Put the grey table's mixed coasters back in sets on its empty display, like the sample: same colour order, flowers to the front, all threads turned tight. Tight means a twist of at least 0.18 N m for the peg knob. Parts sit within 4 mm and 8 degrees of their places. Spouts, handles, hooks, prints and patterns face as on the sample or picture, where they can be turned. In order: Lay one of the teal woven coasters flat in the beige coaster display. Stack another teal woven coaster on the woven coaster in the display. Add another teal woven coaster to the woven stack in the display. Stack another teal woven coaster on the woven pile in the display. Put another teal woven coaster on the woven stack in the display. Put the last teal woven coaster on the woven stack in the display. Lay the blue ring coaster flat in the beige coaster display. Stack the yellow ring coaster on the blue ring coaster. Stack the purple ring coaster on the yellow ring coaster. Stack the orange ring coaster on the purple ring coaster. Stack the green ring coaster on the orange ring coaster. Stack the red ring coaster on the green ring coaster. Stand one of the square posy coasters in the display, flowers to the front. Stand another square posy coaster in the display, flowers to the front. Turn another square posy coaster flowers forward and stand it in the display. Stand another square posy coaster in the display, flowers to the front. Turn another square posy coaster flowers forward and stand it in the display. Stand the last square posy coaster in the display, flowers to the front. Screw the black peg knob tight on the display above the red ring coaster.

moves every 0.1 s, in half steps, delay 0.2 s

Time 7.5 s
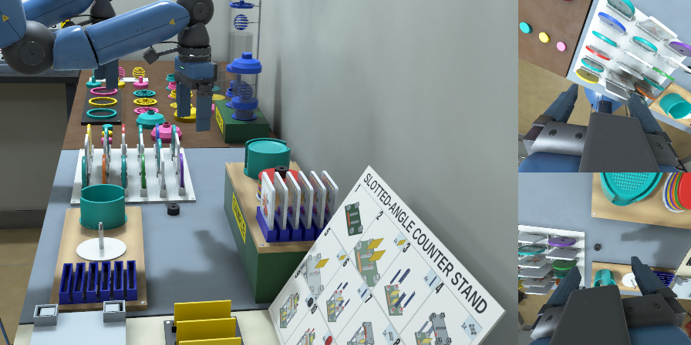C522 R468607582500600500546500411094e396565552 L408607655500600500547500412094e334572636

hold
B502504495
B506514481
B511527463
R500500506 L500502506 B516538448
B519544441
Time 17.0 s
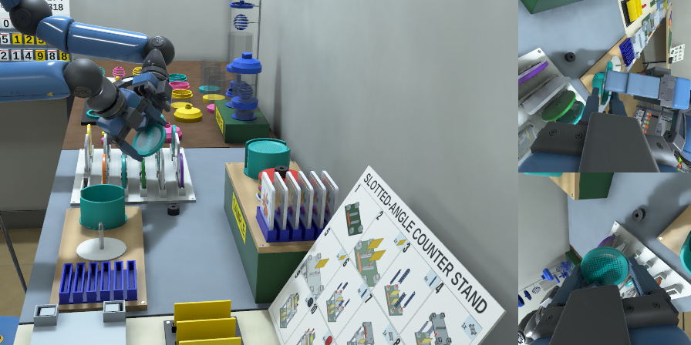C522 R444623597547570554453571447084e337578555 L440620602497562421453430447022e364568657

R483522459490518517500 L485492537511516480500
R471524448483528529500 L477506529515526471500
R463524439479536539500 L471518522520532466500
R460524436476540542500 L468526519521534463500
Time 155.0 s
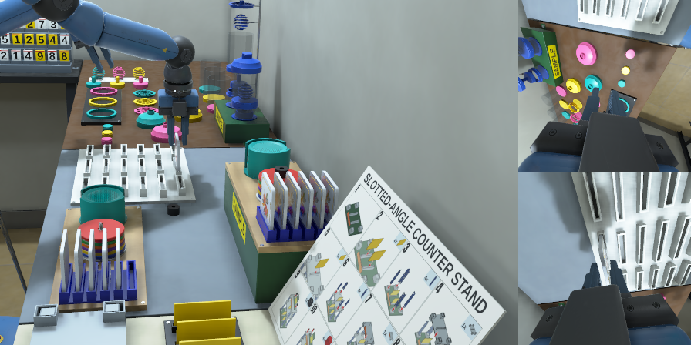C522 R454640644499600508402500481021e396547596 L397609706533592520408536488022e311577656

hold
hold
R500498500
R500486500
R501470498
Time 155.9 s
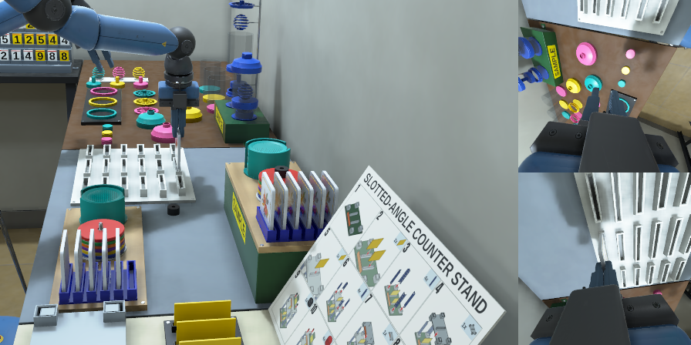C522 R454631640499600509402500481005e391555590 L397609706533592520408536488022e311577656

R496492377
R497498372
R497500372
R497500372
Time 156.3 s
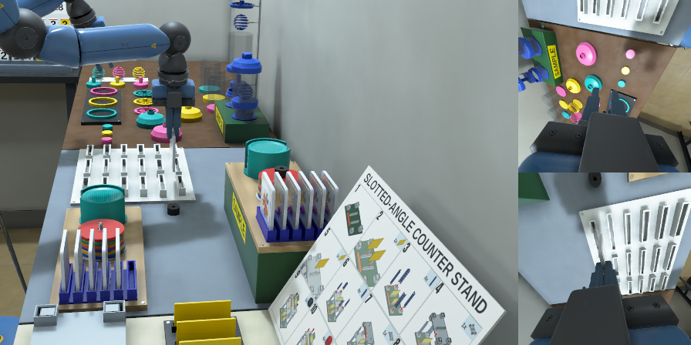C522 R453628615499600509402500481005e382566575 L397609706533592520408536488022e311577656

R497498372
R495498373
R495498373
R497498372
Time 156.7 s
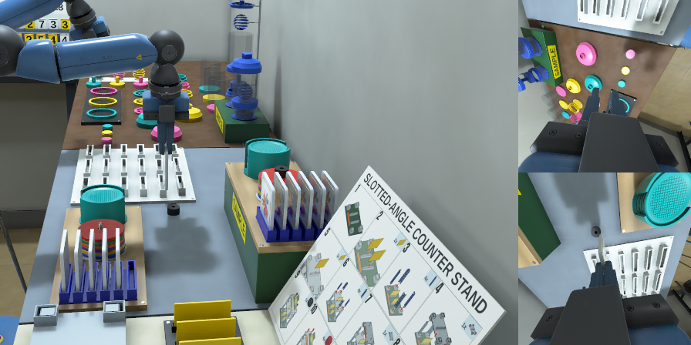C522 R452628588498600509402500481005e375571564 L397609706533592520408536488022e311577656

R497498372
R497498372
R497500372
R497498372
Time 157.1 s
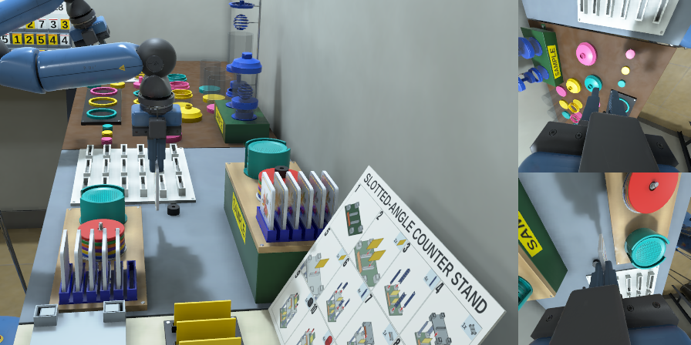C522 R451627560498600509402500481005e372573555 L397609706533592520408536488022e311577656

R497498372
R499498372
R499498372
R497496374
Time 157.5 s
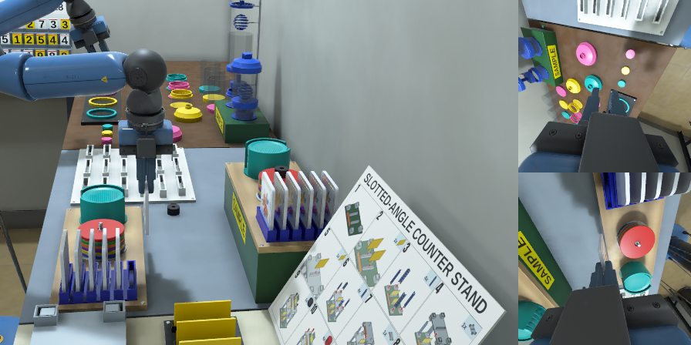C522 R450627532498600509402500481005e374571547 L397609706533592520408536488022e311577656

R497500389
R498506409
R499514442
R499518473
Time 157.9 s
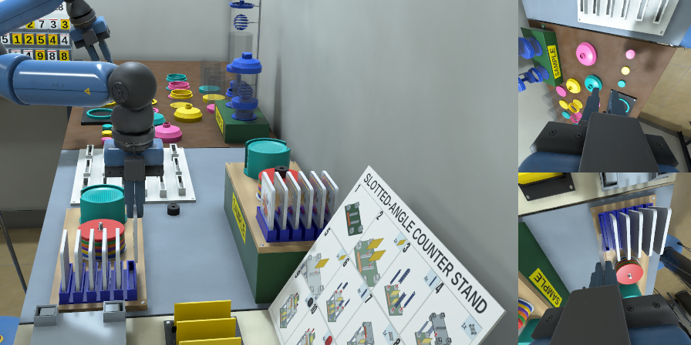C522 R450628507498600509402500481005e379568537 L397609706533592520408536488022e311577656

R500518492
R502512499
hold
hold
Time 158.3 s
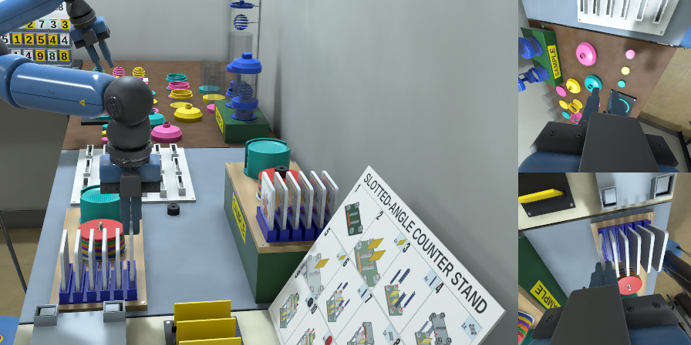C522 R450631503498600509402500481005e380567536 L397609706533592520408536488022e311577656

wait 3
R498500501
hold
R498498501
hold
hold
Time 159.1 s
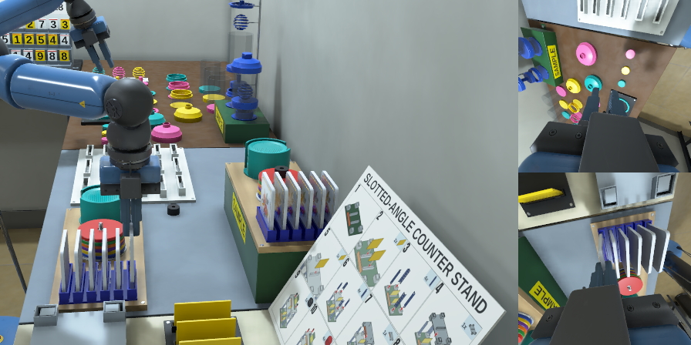C522 R450632504498600508402500481005e380567536 L397609706533592520408536488022e311577656

R500502500
R500506500
R498512501
R498516501
R498520501
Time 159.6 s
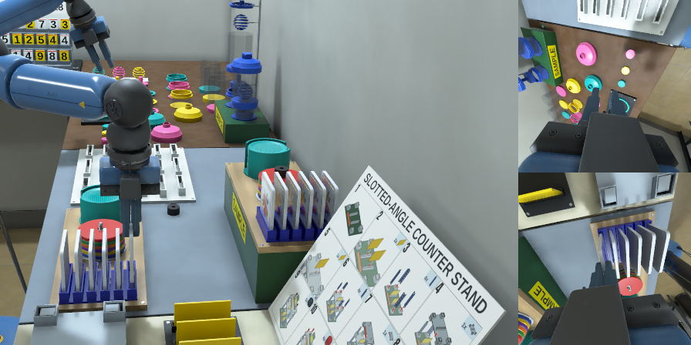C522 R450633504498600508402500481005e380567536 L397609706533592520408536488022e311577656

R500522500
R500516500
R500510500500500500510
R500504500500500500506
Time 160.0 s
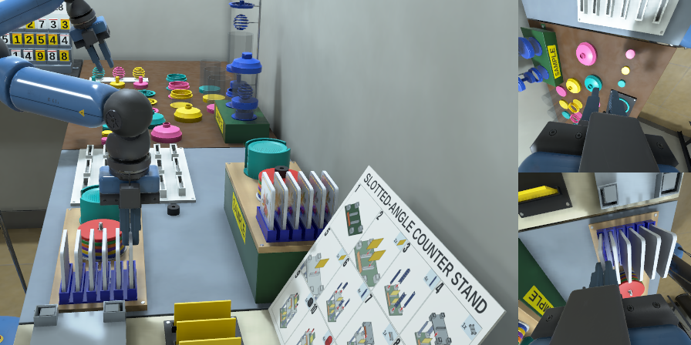C522 R449637504498600509402500481005e380567535 L397609706533592520408536488022e311577656

hold
hold
hold
hold
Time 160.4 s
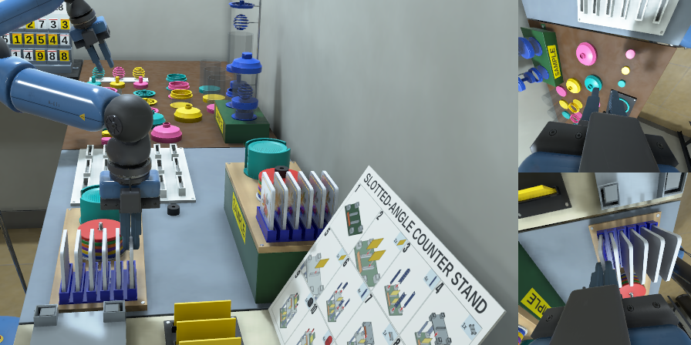C522 R449638504498600509402500481013e381567535 L397609706533592520408536488022e311577656

R498496501
R498484501
R499468502500498500500
R503458520499486498500
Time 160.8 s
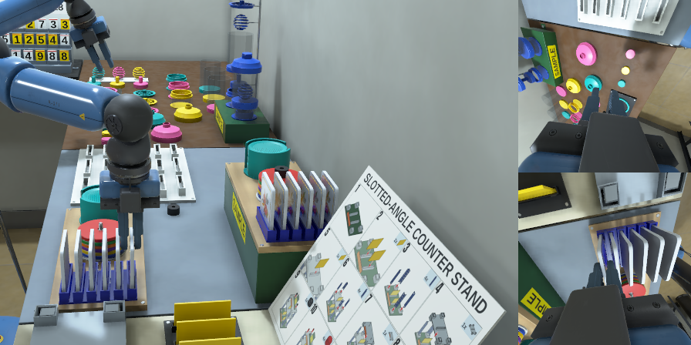C522 R449637504498600509402500481011e380567536 L397609706533592520408536488022e311577656

R506460544498468499533
R507486579495442497500
R510516607495422495500
R512530621495412495500
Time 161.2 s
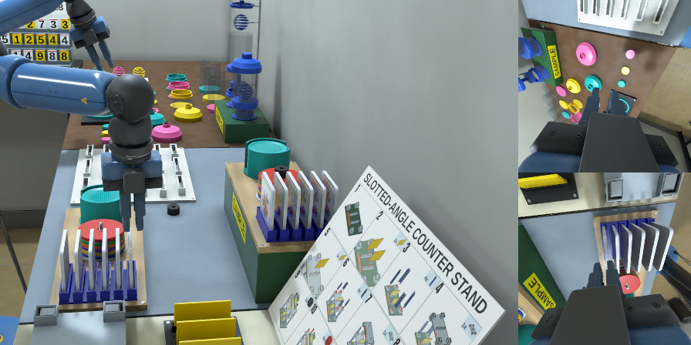C522 R450630510498600507407501464011e378569541 L397609706533592520408536488022e311577656

R513532625495408495500
R513534625497406495500
R513534625497406497500
R513532625499408498500
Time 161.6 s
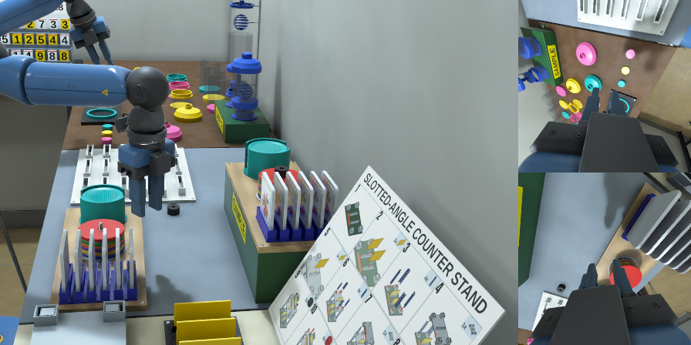C522 R453636537499600501450500413044e375572551 L397609706533592520408536488022e311577656

R513532625502408499500
R513532625502408499500
R512532623502410499500
R512534607502422499500
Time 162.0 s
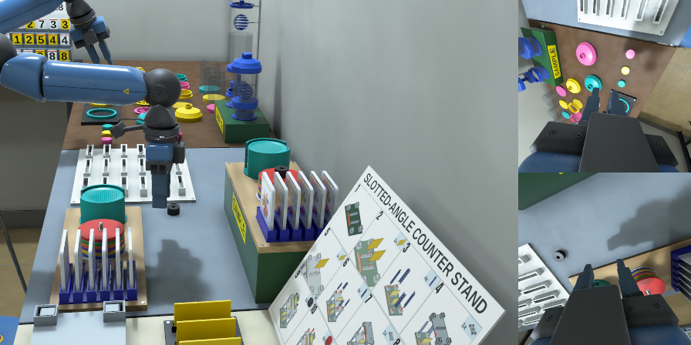C522 R456644565500600500519500402044e378570560 L397609706533592520408536488022e311577656

R510534582500440500500
R504528547500466500500
R503518518502486499500
R501510502
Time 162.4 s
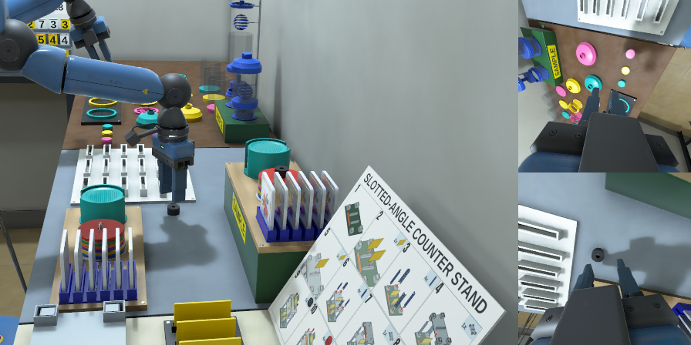C522 R458651586500600499566500425044e385566568 L397609706533592520408536488022e311577656

hold
hold
hold
R500506500500498500500
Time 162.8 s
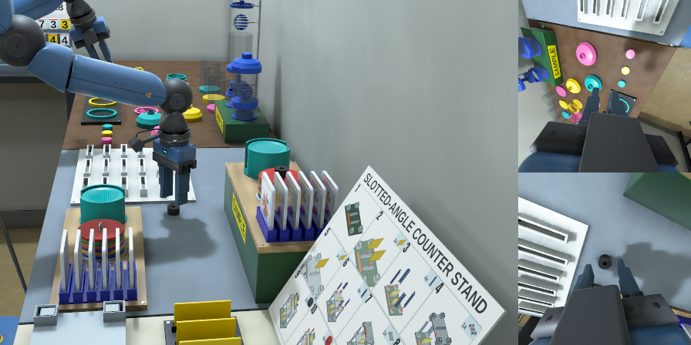C522 R458653587500600500568500427044e386565568 L397609706533592520408536488022e311577656

R500516500500494500500
R499526498500490500500
R497530497500490500500
R498524499
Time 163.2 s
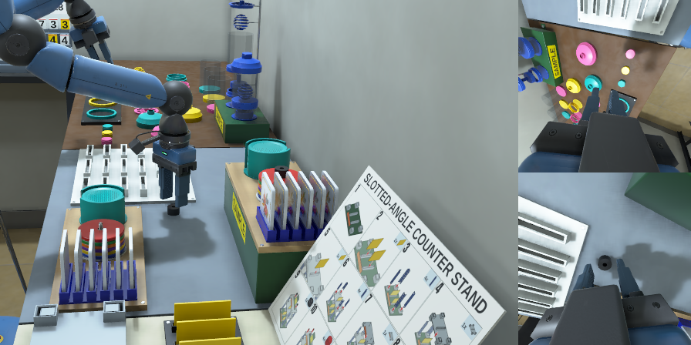C522 R458655587500600500571500429044e388564568 L397609706533592520408536488022e311577656

R500516500500498500460
R500508500500500500460
R500500500499500498460
hold
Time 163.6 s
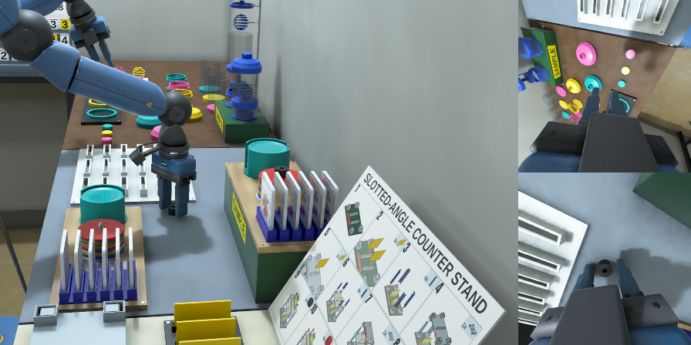C522 R458660586500600500573500432044e391563569 L397609706533592520408536488022e311577656

R498500501500500500500
R500500500501500502467
hold
R500500500500500500500
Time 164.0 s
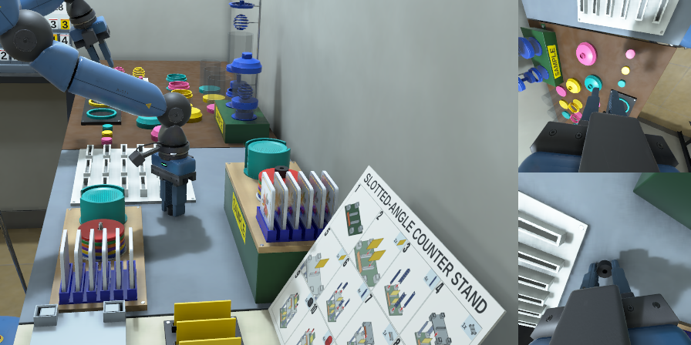C522 R458660586500600500573500432027e390563569 L397609706533592520408536488022e311577656

R500498500
R500486500
R499470498500498500500
R492452486500486500500
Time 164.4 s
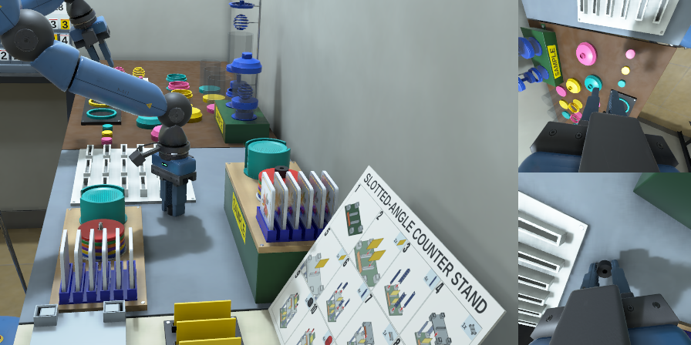C522 R458660586500600500573500432027e389563568 L397609706533592520408536488022e311577656

R483442469500470500500
R469450446500446500500
R458462426500424500500
R453472415500412500500
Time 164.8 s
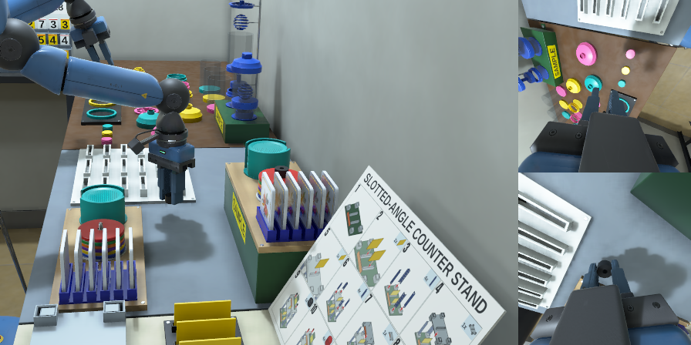C522 R456649582500600500584500445027e378570564 L397609706533592520408536488022e311577656

R453478411500406500500
R451480410498404501500
R451480410498406501500
R451478412498406501500
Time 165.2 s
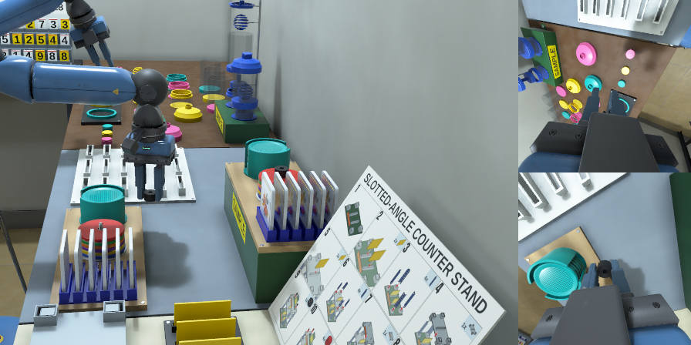C522 R445643563500600501600499509027e364575557 L397609706533592520408536488022e311577656

R451478412498408501500
R455484419500414500500
R462490429500424500500
R474502451498448501500
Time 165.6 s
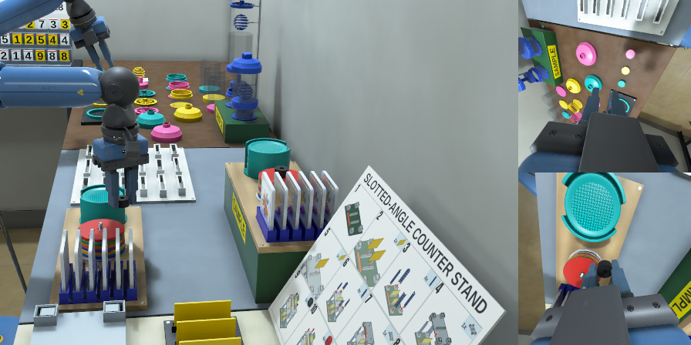C522 R435638544500600500571500571027e354577554 L397609706533592520408536488022e311577656

R487514475498472501500
R495516491
R499512498
hold
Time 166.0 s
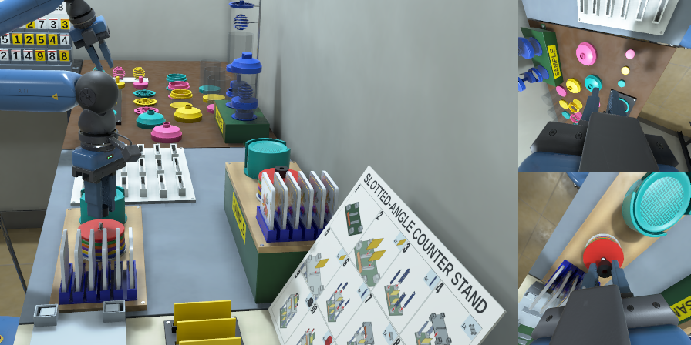C522 R430640535500600500543500590027e352577553 L397609706533592520408536488022e311577656

hold
hold
R500504500
R500510500
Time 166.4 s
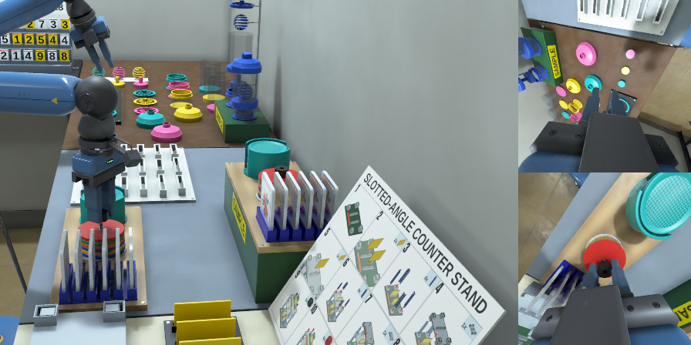C522 R430641535500600500543500590027e352577553 L397609706533592520408536488022e311577656

R500514500
R498516501
R498514501
R500510500500508500500
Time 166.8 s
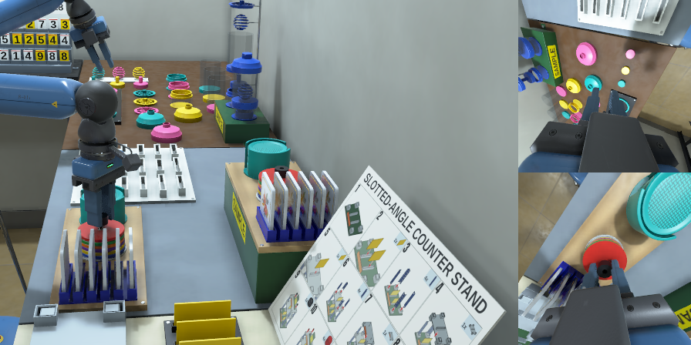C522 R430644535500600500543500590027e352577553 L397609706533592520408536488022e311577656

R500506500500548500500
R498506501500592500500
R498506501500612500500
R498504501500618500500
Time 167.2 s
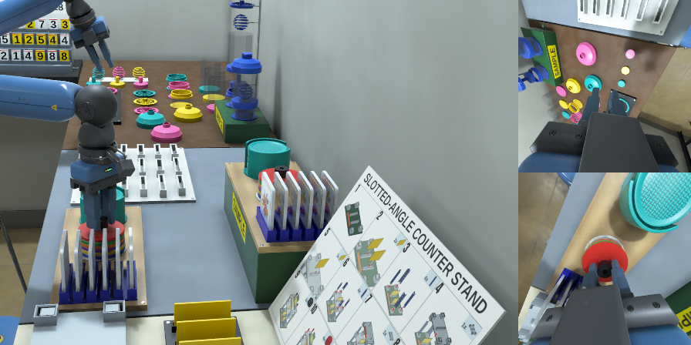C522 R430645535500600500572500569027e352577553 L397609706534592520408536488022e311577656

R498504501502618499500
R498504501500618500500
R498504501500618500500
R498504501502618499500
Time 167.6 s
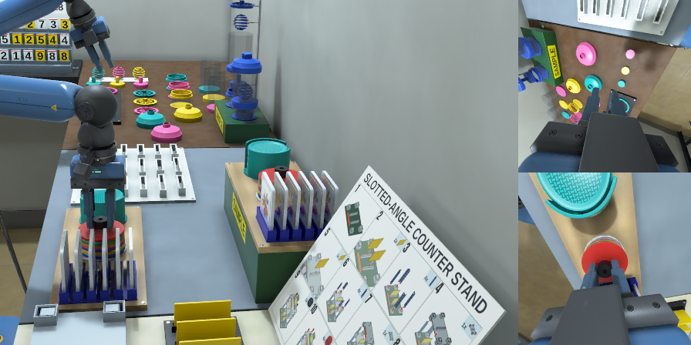C522 R429645535500600499599500489027e352577553 L397609706533592520408536488022e311577656

R498504501500618500500
R499504502500618500500
R499504502502618499500
R499504502500618500500
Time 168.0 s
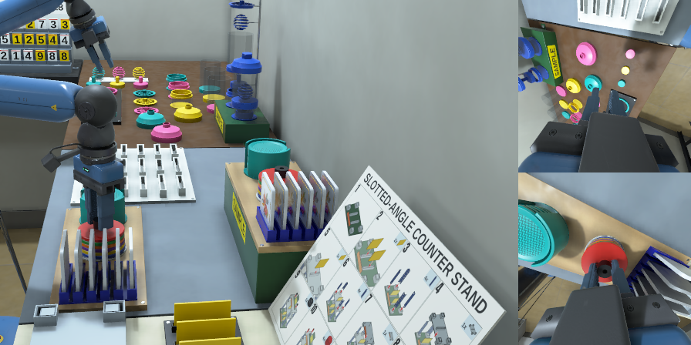C522 R429645535500600500554500416027e352577553 L397609706533592520408536488022e311577656

R500504500500618500500
R500504500500618500500
R500504500500618500500
R501504502500618500500
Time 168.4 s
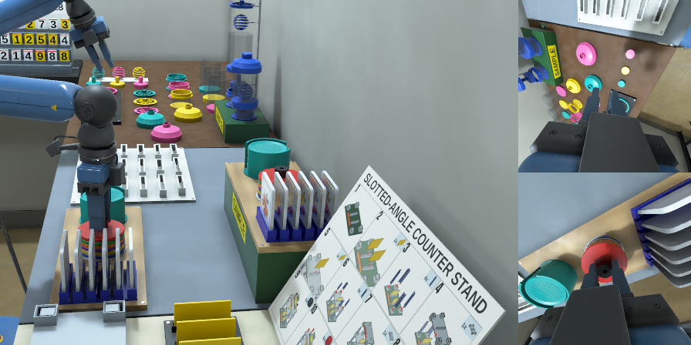C522 R429645535500600500470500405027e352577553 L397609706534592520408536488022e311577656

R501504502500618500500
R500504500500618500500
R500504500500620500500
R500504500500618500500
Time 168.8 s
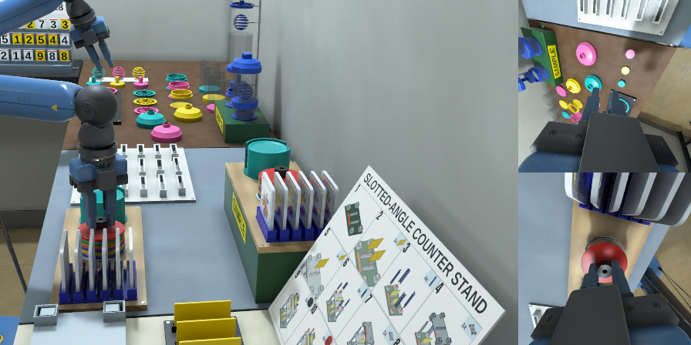C522 R429645535500600500407500463027e352577553 L397609706534592520408536488022e311577656

R500504500500618500500
R500504500500618500500
R500504500500618500500
R500504500500618500500
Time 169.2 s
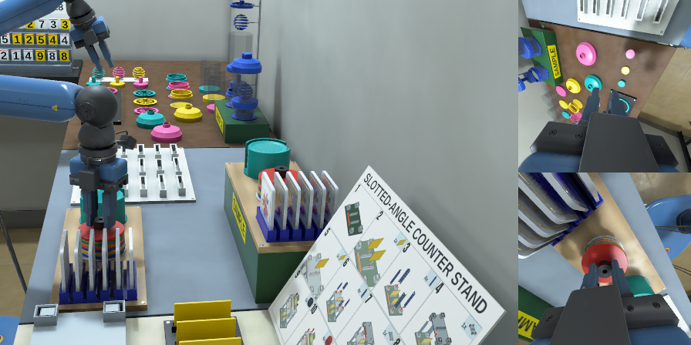C522 R430645535500600500412500548027e352577553 L397609706533592520408536488022e311577656

R500504500500618500500
R500504500500612500500
R500502500500584500500
R500502500500548500500
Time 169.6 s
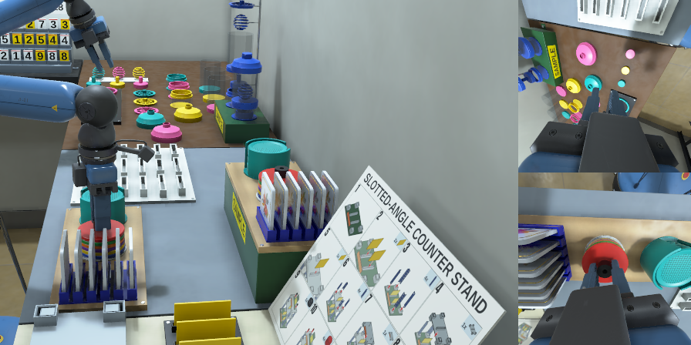C522 R430645535500600500480500598027e352577553 L397609706533592520408536488022e311577656

R498502501500522500500
hold
hold
R498502501500500500511
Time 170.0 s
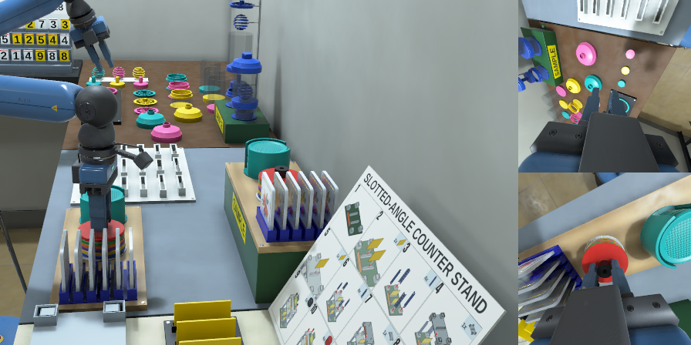C522 R430645535500600500503500600027e352577553 L397609706533592520408536488022e311577656

hold
hold
R500502500
R500500500500492500500
R500498500500454500500
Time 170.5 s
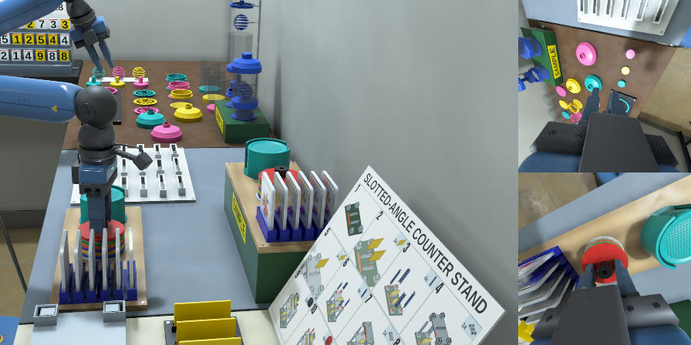C522 R429645535500600500503500600038e352577553 L397609706533592520408536488022e311577656

R500498500500412500500
R500500500500392500500
R500500500500388500500
R500500500500386500500
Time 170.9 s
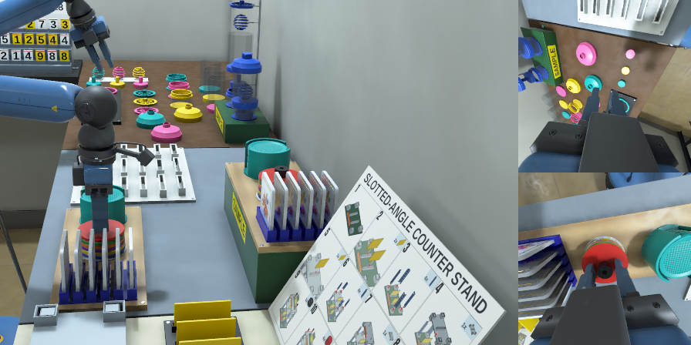C522 R429645535500600500459500591038e352577553 L397609706533592520408536488022e311577656

R500498500500388500500
R500498500500388500500
R500500500500388500500
R500500500500388500500
